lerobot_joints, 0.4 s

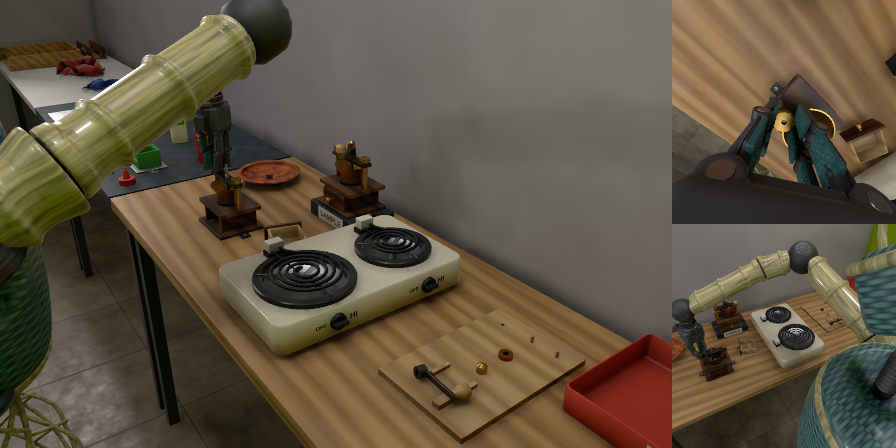R joints 114 -2 66 85 117 69 56, 688 266 155, 1 1 -100, 35 -94 0, 23. Torso joints 631. Base. Camera 22 -1004 667, 57 69 -44, 77 -64 -1
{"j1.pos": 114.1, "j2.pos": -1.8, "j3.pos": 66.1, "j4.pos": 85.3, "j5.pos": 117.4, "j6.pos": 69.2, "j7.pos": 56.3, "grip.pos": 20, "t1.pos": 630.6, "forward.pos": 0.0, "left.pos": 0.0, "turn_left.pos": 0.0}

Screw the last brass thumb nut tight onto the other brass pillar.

{"j1.pos": 119.3, "j2.pos": -4.6, "j3.pos": 59.8, "j4.pos": 85.0, "j5.pos": 125.0, "j6.pos": 64.2, "j7.pos": 103.9, "grip.pos": 19, "t1.pos": 630.6, "forward.pos": 0.1, "left.pos": 0.0, "turn_left.pos": 0.0}
